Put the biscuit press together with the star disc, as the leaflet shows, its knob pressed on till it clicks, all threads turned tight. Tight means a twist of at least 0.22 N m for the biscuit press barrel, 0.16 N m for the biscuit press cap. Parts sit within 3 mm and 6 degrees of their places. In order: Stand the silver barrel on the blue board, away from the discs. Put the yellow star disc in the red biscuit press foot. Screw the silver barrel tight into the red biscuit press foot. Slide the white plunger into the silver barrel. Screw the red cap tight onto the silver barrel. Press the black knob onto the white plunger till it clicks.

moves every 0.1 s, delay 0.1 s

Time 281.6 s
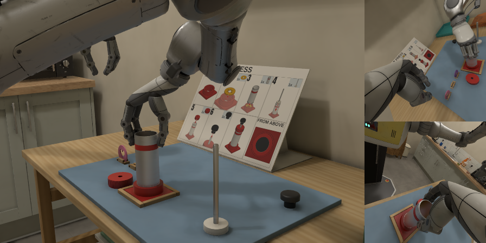C513 R479557450500600500405500533049t513519634i525584635m506584635r489577632e504480361 L444523509500600500400500493014t516465634i525434635m507434635r489434631e336497525

R499499500500445500500m500506500r500511500e484515552
R499499499499444499500t499496500i500503500m500503500r500509500
R499499499499445499500i500499500m500499500
R499499499499445499500m500499500
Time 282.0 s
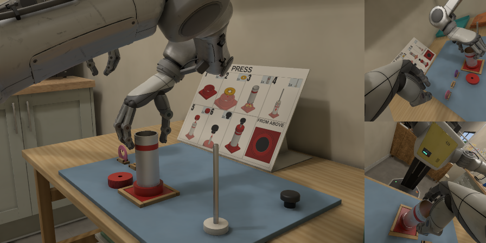C513 R479557450500600501411500454061t512513634i525590635m507590635r489588632e498487381 L444523509500600500400500493014t516465634i525434635m507434635r489434631e336498525

R499499499500445499500t500501500
R498499499500445499500e475492529
R498499499499445499500e471480523
R498498499499445498500e472473516
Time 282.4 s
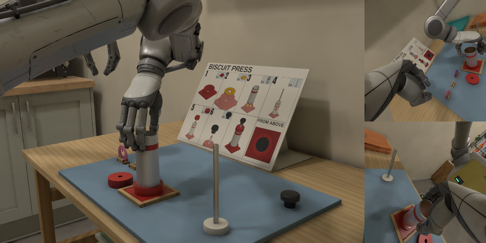C513 R479557451499600501472500404059t512513634i525588635m506589635r489589632e489486394 L445523509500600500400500493014t516465634i525434635m507434635r489434631e336498525

R499498498500445498500
R499499498500445499500
R500499498500445500500e491477492
R500498498500445499500
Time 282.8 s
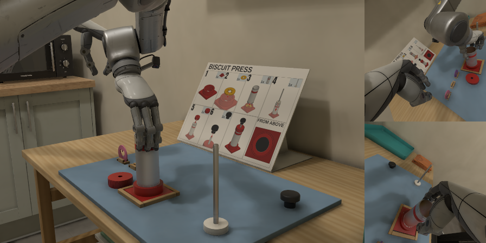C513 R479557451499600500550500413059t513513634i525588635m506589635r489589632e481476397 L444523509500600500400500493014t516465634i525434635m507434635r489434631e336497525

R499498498500445499500
R499498498500445500500e513488473
R500499498501445500500
R500499498501445500500
